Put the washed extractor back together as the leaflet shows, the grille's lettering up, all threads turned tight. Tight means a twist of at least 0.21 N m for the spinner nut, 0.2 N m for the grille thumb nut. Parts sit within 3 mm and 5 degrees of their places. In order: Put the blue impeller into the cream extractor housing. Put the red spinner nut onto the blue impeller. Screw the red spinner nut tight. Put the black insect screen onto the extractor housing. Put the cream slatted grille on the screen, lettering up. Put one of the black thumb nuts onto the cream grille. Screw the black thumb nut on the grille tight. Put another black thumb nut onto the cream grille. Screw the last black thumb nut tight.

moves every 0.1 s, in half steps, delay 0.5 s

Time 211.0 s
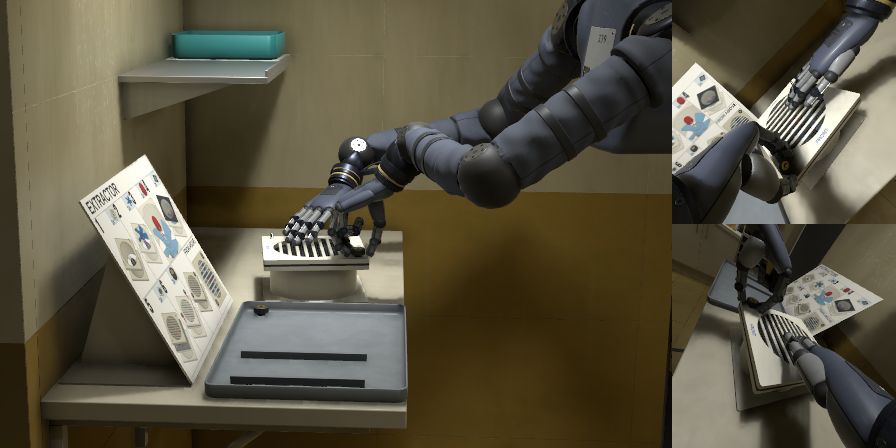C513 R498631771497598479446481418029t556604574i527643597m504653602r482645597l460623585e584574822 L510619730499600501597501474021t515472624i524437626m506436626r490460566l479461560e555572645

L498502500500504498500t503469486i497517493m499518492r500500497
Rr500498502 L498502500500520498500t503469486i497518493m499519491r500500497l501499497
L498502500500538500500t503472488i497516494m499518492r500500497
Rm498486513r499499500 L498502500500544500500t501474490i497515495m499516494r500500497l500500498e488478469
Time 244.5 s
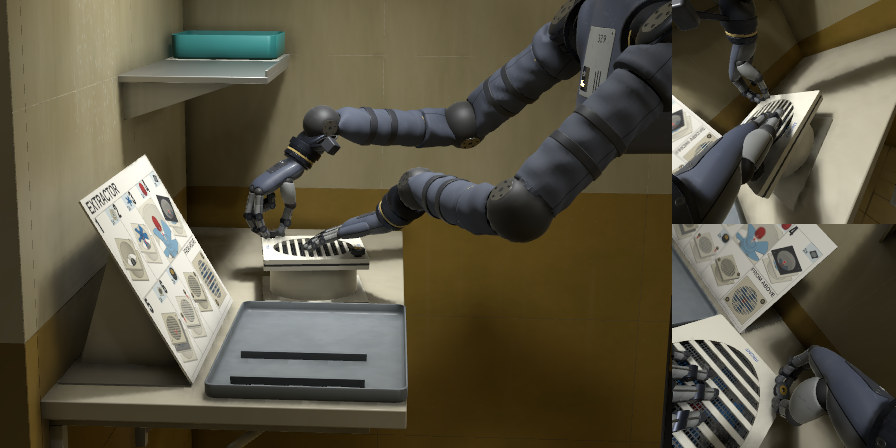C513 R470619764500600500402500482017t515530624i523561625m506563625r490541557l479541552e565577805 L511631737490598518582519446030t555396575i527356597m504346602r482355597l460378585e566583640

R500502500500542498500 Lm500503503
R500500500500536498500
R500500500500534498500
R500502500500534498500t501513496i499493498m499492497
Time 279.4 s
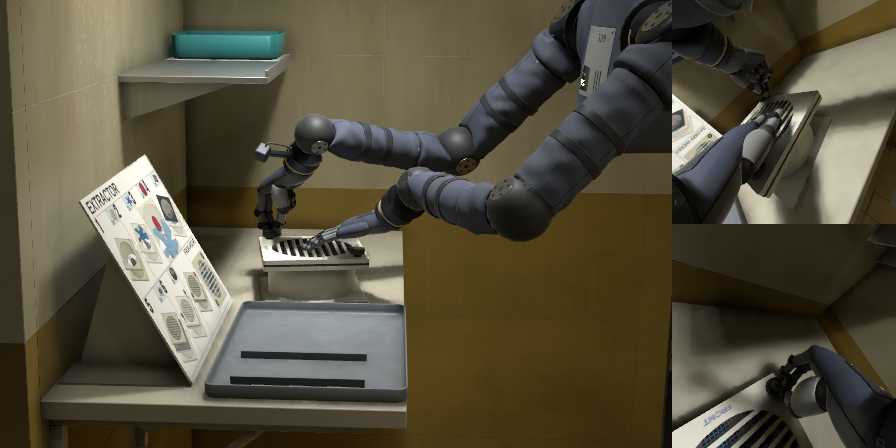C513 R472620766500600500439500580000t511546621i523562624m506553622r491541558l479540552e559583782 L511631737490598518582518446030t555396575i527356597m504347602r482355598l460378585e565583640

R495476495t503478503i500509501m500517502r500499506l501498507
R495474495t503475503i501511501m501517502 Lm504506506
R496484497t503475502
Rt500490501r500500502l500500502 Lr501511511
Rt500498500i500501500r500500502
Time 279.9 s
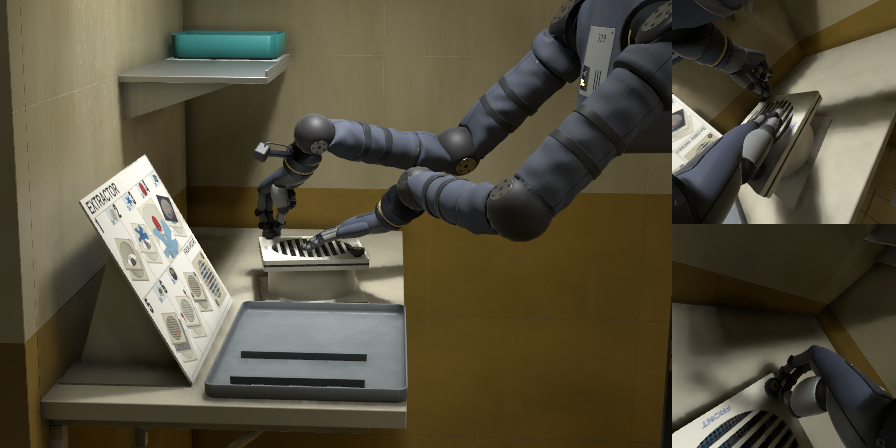C513 R472619766500600501440500580000t512546621i523562625m506554623r490541557l478541552e558583782 L511631737490598518582518447030t555396575i527356597m504347602r482355598l460378585e566583640

Rr500500502
Rt500502500r500500502
Lr501511510
R498500500500494500500
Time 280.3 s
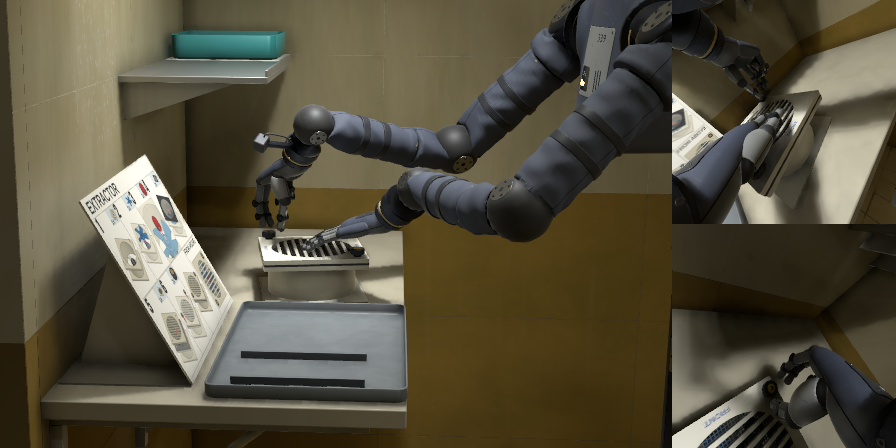C513 R471615765500600500439500579037t516520624i524572625m507571625r490541563l479539558e557582782 L511631737490598518582519447030t555396575i527356597m505347602r483355598l460378585e566583640

R498500500500480500500
R498500500500466500500
R496500499500454500500
R495500497500446500500e517494548 Lm503506506
R495500497498444500500
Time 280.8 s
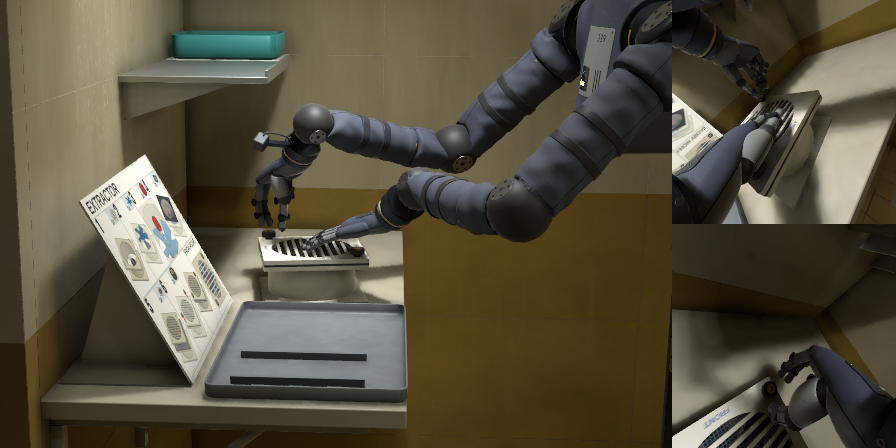C513 R471615765500600500438500578036t516521624i524573625m507572625r490540566l479539559e557582782 L511631737490598518583519447030t555396575i527356597m505347602r483355598l460378585e566583640

R495500497498444500500 Lr500511511
R495500497500444500500
R495500497500446500500
R495502497498452500500 Lr500511511
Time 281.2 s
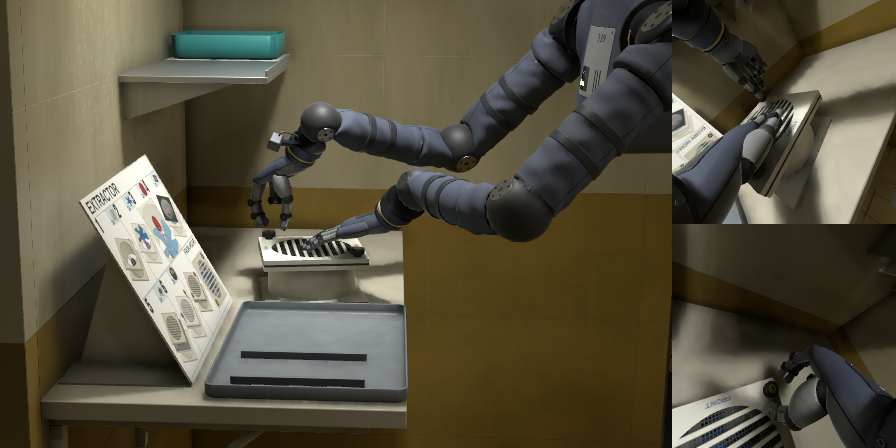C513 R470615764500600501417500555036t515521624i524573625m507572625r490540566l479539559e561582790 L511631737490598518583519447030t555396575i527356597m505347602r483355597l460378585e566583640

R496506499498464500500
R498512500498482500500
R498516500
R500518500500500500500
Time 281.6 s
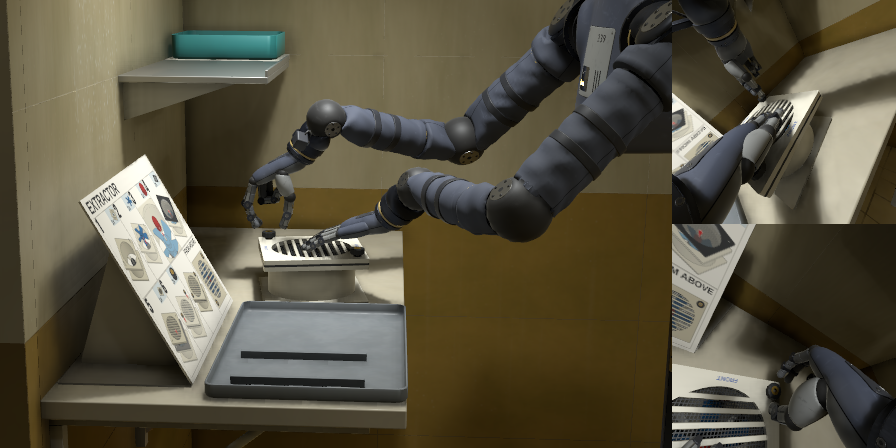C513 R469614763500600501401500517036t515521624i524573625m507572625r490540566l479539559e563580798 L511631737490598518583519447030t555396575i527356597m504347602r482355597l460378585e566583640

R500516500
R500512500
R498508502
hold
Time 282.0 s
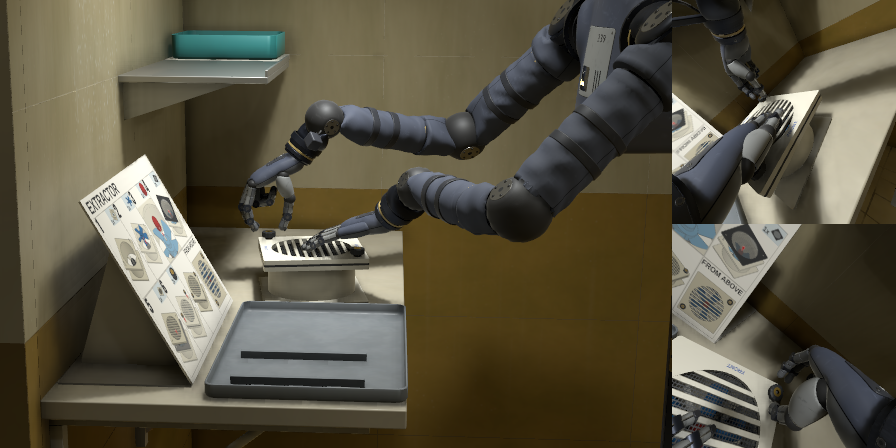C513 R469616763500600500400500500036t515521624i524573625m507572625r490540566l479539559e564579801 L511631737490598518583519447030t555396575i527356597m504347602r482355597l460378585e566583640

hold
hold
Lr501511510
Rt500503500i500496500m500497500 Lm503506507
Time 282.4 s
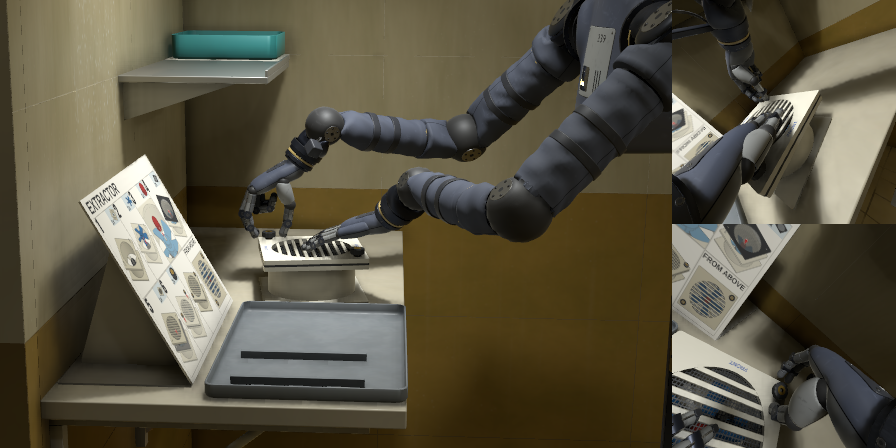C513 R469619763500600500400500500036t515521624i524573625m507572625r490540566l479539559e564580800 L511631737490598518583519447030t555396575i527356597m504347602r482355597l460378585e566583640

Rt500505500i500495500m500495500
Ri500495500m500495500
Rt499504500i500495500m500495500 Lr501511511
Rt499504500i500495500m500495500 Lm503505506
Rt500504500i500495500m500495500
Rt500501500i500494500m500495500 Lm503506507
Rt500499500i500494500m500499500 Lm503509509
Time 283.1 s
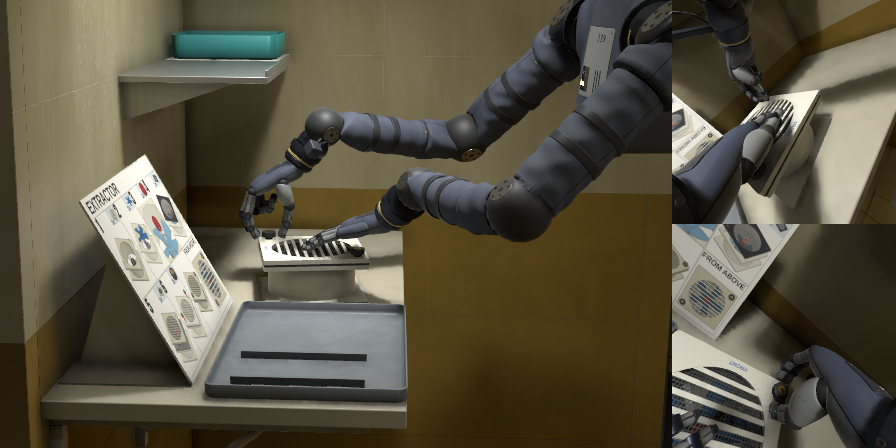C513 R469619763500600500400500500029t516524624i524569626m507569625r490540566l479539559e564580800 L511631737490598518583518447030t555396575i527356597m504346602r482355597l460378585e566583640

Rt500502499i500499499m500499499 Lm503510509
R500502500t501514497i499495498m499494497r500500499l500500499 Lm503509509
Rt502524492i498491496m499489495r500500497l500500497 Lm503505505r500510510
Rt502524492i498489496l501500497
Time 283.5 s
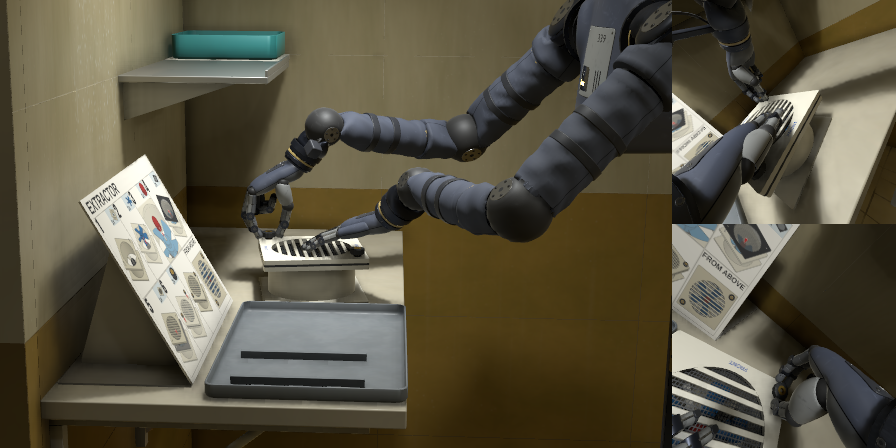C513 R469619763500600500400500500021t515527625i524563626m507563626r490540566l479539559e564580800 L511631737490598518583519447030t555396575i527356597m504346602r482355597l460378585e566583640

R500500500500502500500m500489495r500500497
R498500502500518500500r500500497l501501498 Lm503505505
R498500502500540500500m499488495l501501498
R500500500500552500500r500500497l500500498
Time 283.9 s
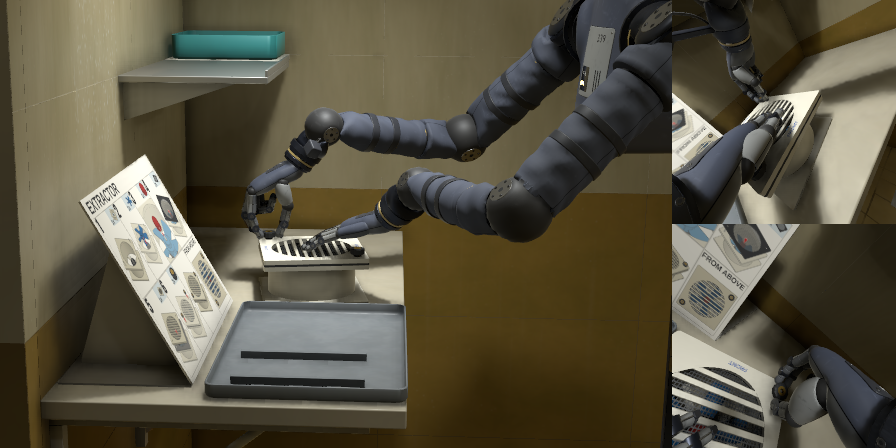C513 R469619763500600500400500500018t515528624i524561625m506562625r490540565l479539559e564580800 L511631737490598518582519447029t555396575i527356597m504347603r483356598l460378585e566583640

R500500500500554500500t504523492m499487495r500501497l500500498
R500500502500554500500t507526490i498489496m499485493l500500498 Lm502506506
R500500502500550500500t509529489i498488496m499482492r500501497l500501498e481502462
R500500502500534500500t511530488m499481491l500501498
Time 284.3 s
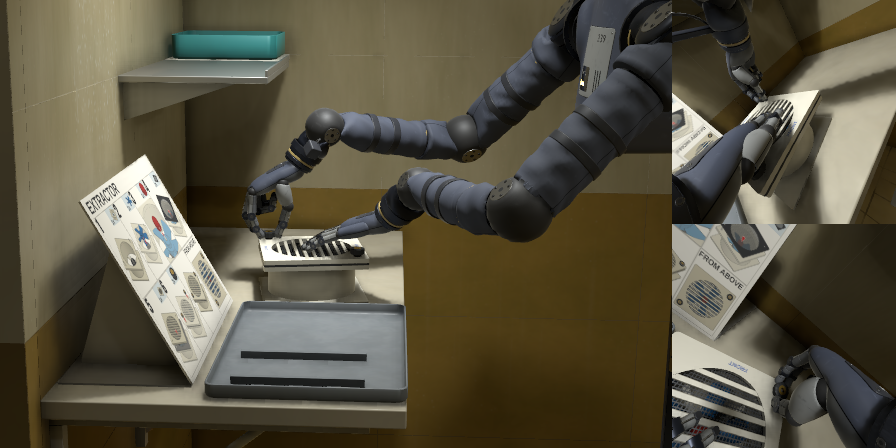C513 R469619763500600500400500510017t515530624i524560625m507562625r490540561l479540556e564581797 L511631737490598518583518447030t555396575i527356597m504346602r482355597l460378585e566583640

Rt513530488i497488495r500501498 Lr500511511
Rl500501499 Lm502506506
hold
Rt515530487r499501499
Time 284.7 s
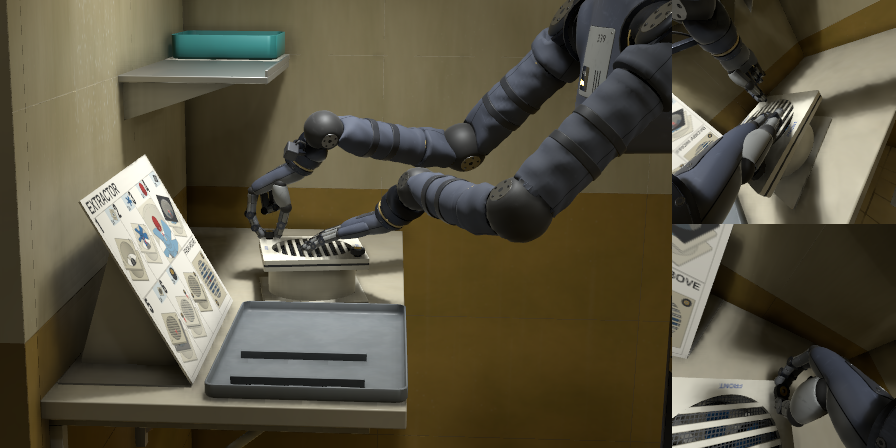C513 R469619763500600499412500547015t509531623i524558624m506564626r490541558l479540553e561583789 L511631737490598518582518446030t555396575i527356597m505347602r483355597l460378585e566583640

Lm502506507
hold
R500498500t516530487m498481491
hold
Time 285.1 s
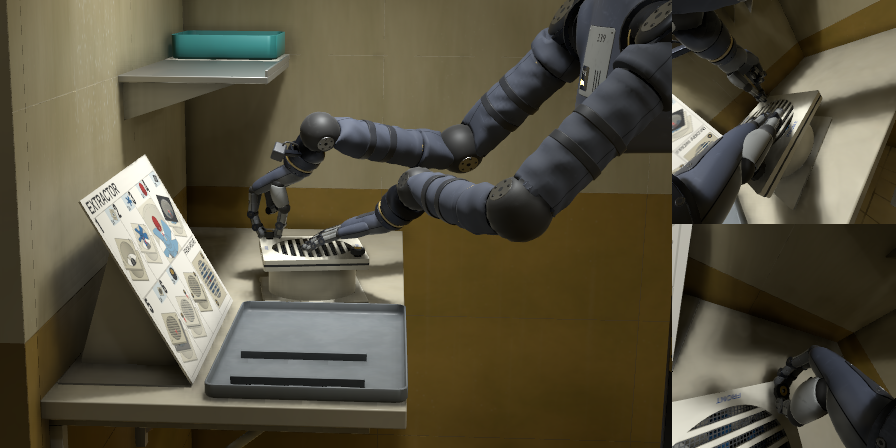C513 R469619763500600500417500555014t509531623i525558624m507563625r490543556l478542551e561583788 L511631737490598518582519446030t555396575i527356597m504347602r482355597l460378585e566583640

Lm502506506
Rt516530487i496487494
hold
Rt509517495i498492498m501490496
Rt500502500i500499500m500499500
Rt499499500i501501500m500501500
Rt499498500i500503500m500502500 Lr500511510
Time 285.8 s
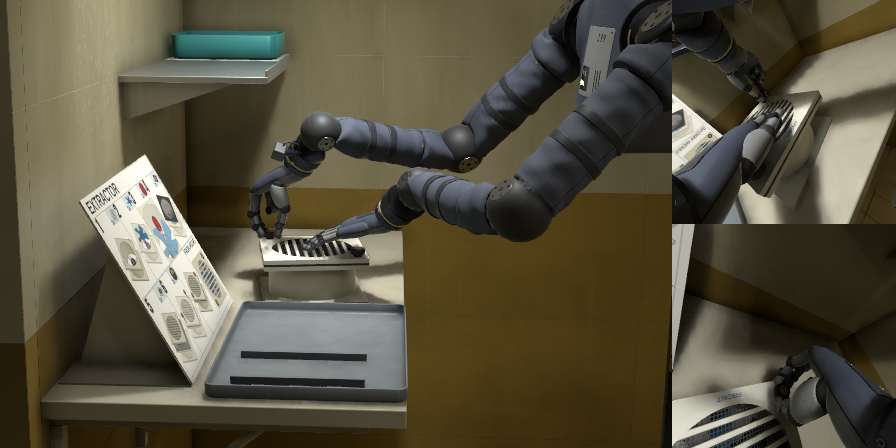C513 R469619763500600500416500555015t512531623i524559625m504563625r489543556l478542551e561583788 L511631737490598518582519446030t555396575i527356597m504347602r482355598l460378585e566583640

Rt500497499i500504499m500503499
Rt501494500i500509500m500507500r500499502l500499501
Rt503492500i500512500m501507500r500499504l501498503
Rt504494501i499510501m502505500l501498506
Ri499504501r500499506l500500504 Lm502505506
Rl500500502
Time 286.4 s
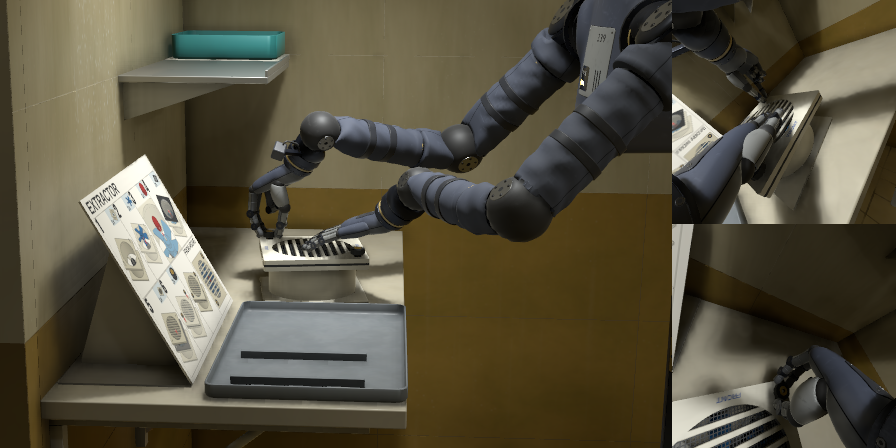C513 R469619763500600500417500556020t510528624i525561625m504566626r489543556l478542551e561583788 L511631737490598518582519446030t555396575i527356597m504347602r482355598l460378585e566583640

Rt501501500m501500500r500499505l500500502 Lr500511511
Rt501501500 Lm502505505
Lm502504505
Rl501500502 Lr500511511
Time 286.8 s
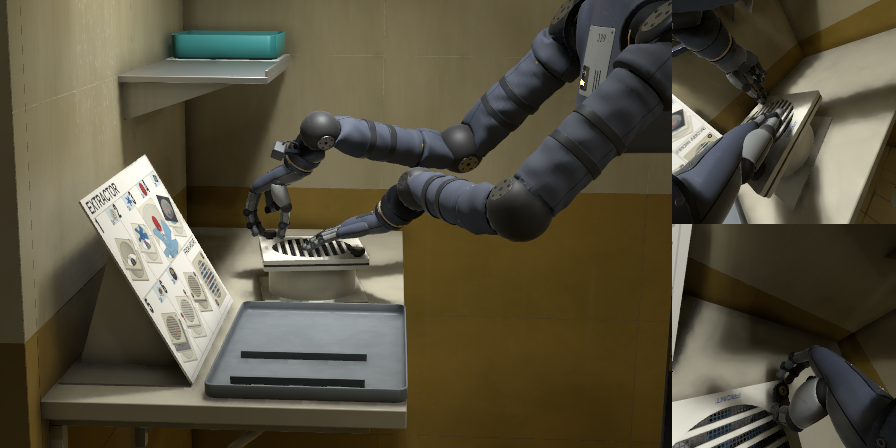C513 R469619763500600500417500556037t514521624i524573625m505572625r490541561l478540556e561583788 L511631737490598518582519446030t555396575i527356597m504347602r482355597l460378585e566583640

hold
R500490502t500493500i500507500m500507500 L507510497m502509508
R504464503500498502500t500484500i500516500m500515500 L507494497m502509509
R520446502500490508500t500484500i500516500m500516500 L509476496m502508507
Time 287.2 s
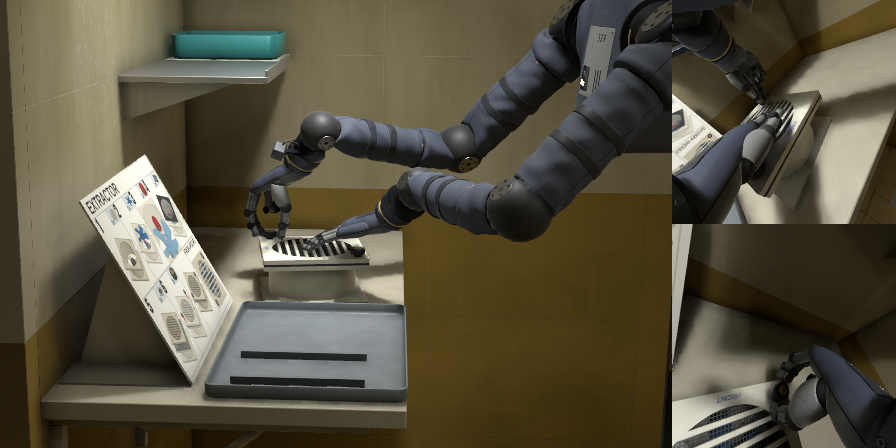C513 R469619763500600500417500556036t515521624i524572626m506572625r490540565l478540558e561583788 L511631737490598518582519446030t555396575i527356597m504346602r482355597l460378585e566583640

R549442500502478521500 L514460493497504495500m502503502
R574448498502468531500 L521454488502506500500m501501501r501506505
R580456498501466535500 L531460480505506507500m499494495r500495495
R579464493501466535500e593498584 L540474473506506509500m498495495r500490490
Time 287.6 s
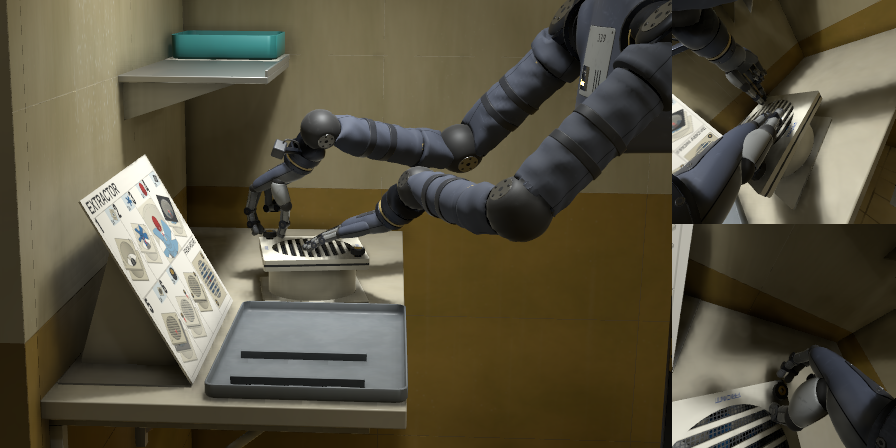C513 R469616763499600499417500555048t515515624i524579626m506579626r490540566l479540559e561583788 L511630737491598518582518446028t555396575i527356597m504349605r482358600l460378585e565582640

R578470489503468535500 L545482470508508512500m498496495r500491491
R575474491503468535500 L547484467509510514500r500494494
R575476495503468535500 L552486465509510516500e536508440
R573474500505468534500 L554486466509510518500
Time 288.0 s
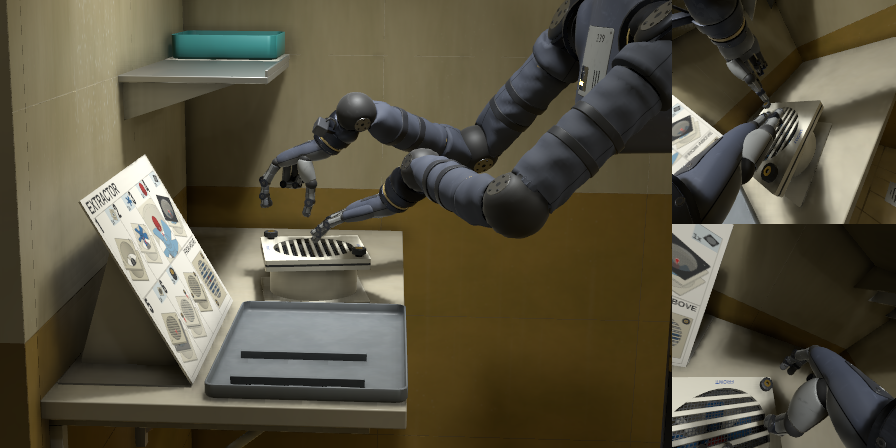C513 R482604763479598498409481538069t515505624i524589626m506589625r490540566l479540559e575585803 L515622735490598519580519444027t555396575i527356597m506351607r483366608l460378585e565581634

R572474508505466534500 L554488464509510518500
R566476515506464532500 L552490464507510516500
R560478524507464528500e584410562 L547490467507510516500
R553478529507466524500e578416546 L545492470507510516500
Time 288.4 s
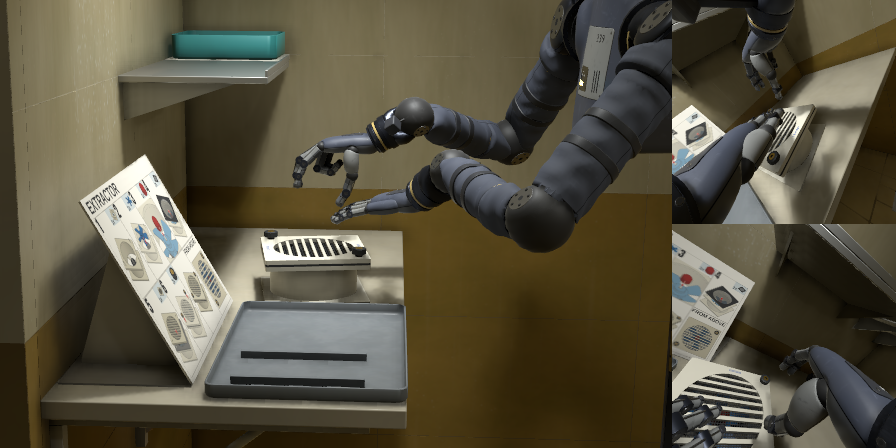C513 R497598761455589493411457515070t515504624i524589626m506589625r490540566l479540559e595582819 L525618728481595526574531440029t555396575i527356597m504347602r482355598l460378585e572583622

R544484525508470520500e576450519 L538494475505506513500
R535490521507478516500e568484497 L528496481502504509500
R518496514504490509500 L514498491501502504500
L503500496
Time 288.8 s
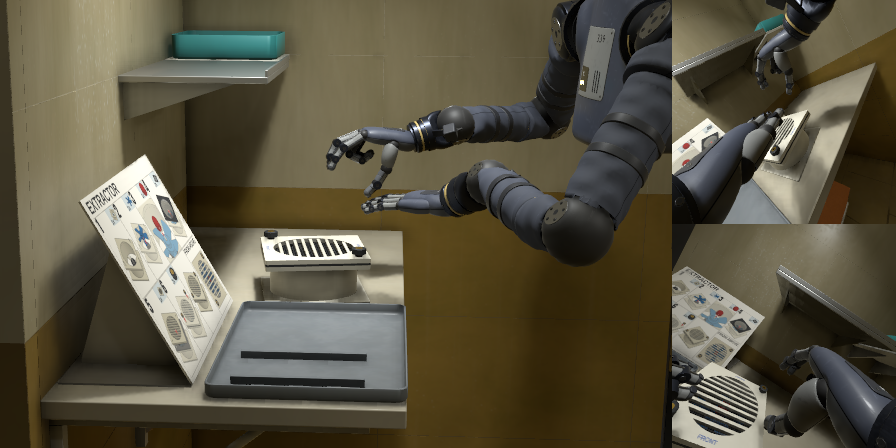C513 R511592764439577483423437491070t515504624i524589626m506589625r490540566l479540559e615567833 L536615721471590533564544437029t555396575i527356597m504347602r482355598l460378585e583585611

R498500502500500500500
hold
hold
hold
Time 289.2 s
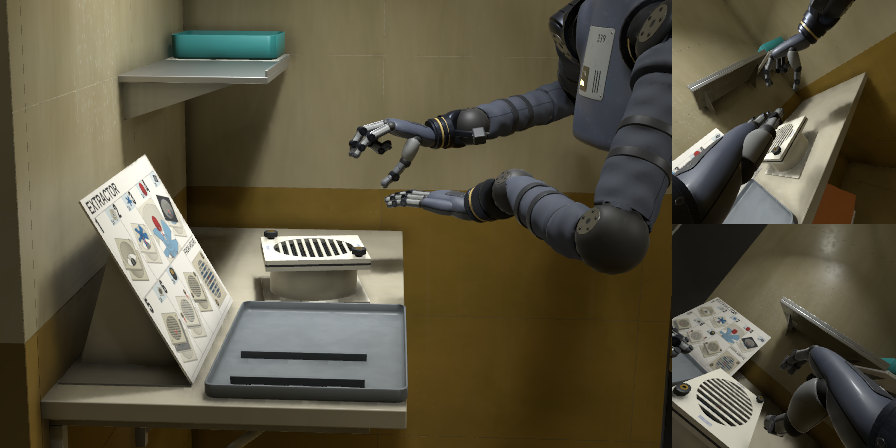C513 R518588768434571476433429476070t515504624i524589626m506589625r490540566l479540559e628560835 L542613717466587537559550436029t555396575i527356597m504347602r482355598l460378585e591585605

hold
hold
R500500500
hold
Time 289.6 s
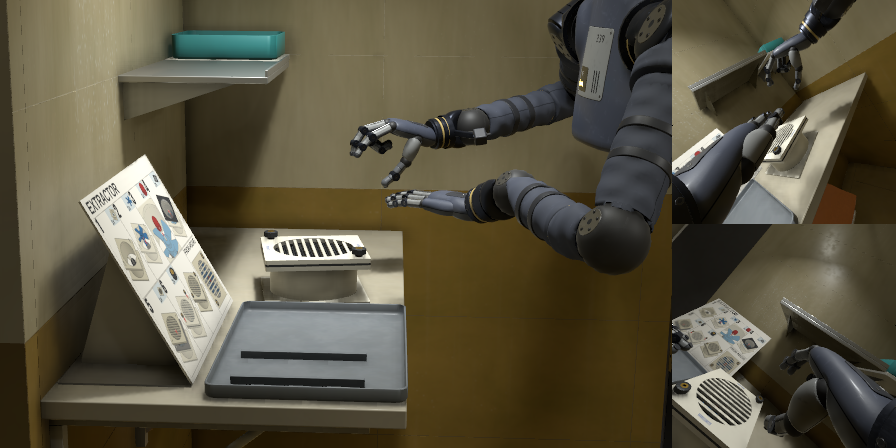C513 R518588768434571476433429476070t515504624i524589626m506589625r490540566l479540559e628560835 L542613717466587537559550436029t555396575i527356597m504347602r482355598l460378585e591585605

hold
hold
hold
hold
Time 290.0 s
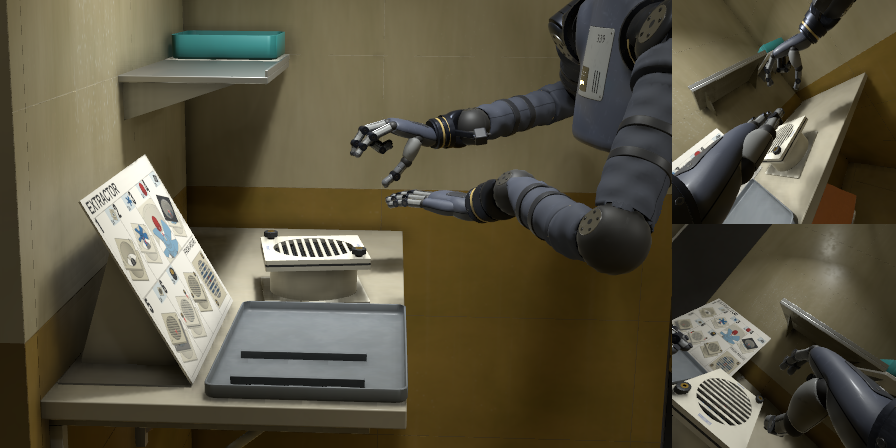C513 R518588768434571476433429476070t515504624i524589626m506589625r490540566l479540559e628560835 L542614717466587537559550436029t555396575i527356597m504347602r482355598l460378585e591585605

hold
hold
hold
hold
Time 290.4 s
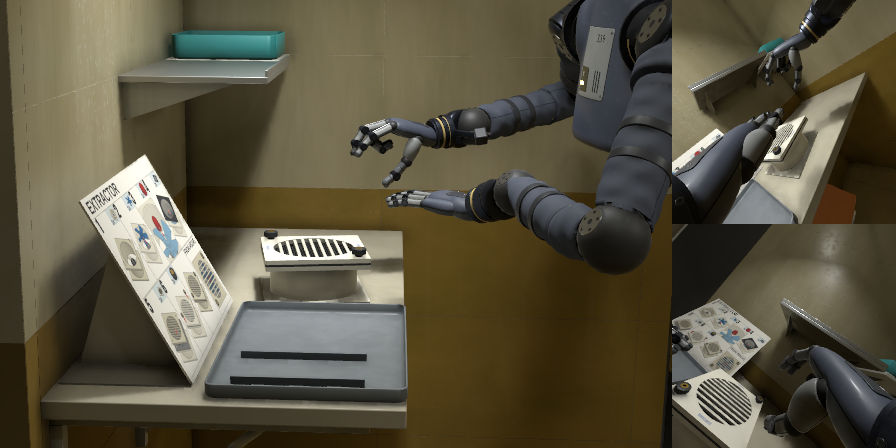C513 R518588768434571476433429476070t515504624i524589626m506589625r490540566l479540559e628560835 L542613717466587537559550436029t555396575i527356597m504347602r482355598l460378585e591585605

hold
hold
hold
hold
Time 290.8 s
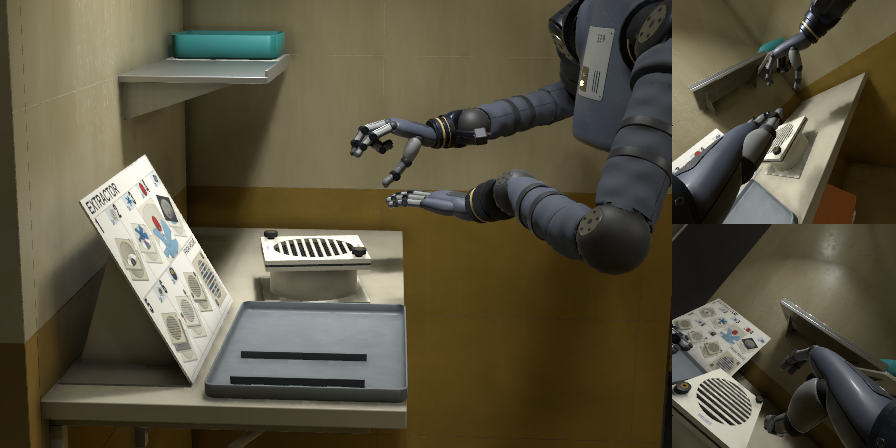C513 R518588768434571476433429476070t515504624i524589626m506589625r490540566l479540559e628560835 L542613717466587537559550436029t555396575i527356597m504347602r482355598l460378585e591585605

done
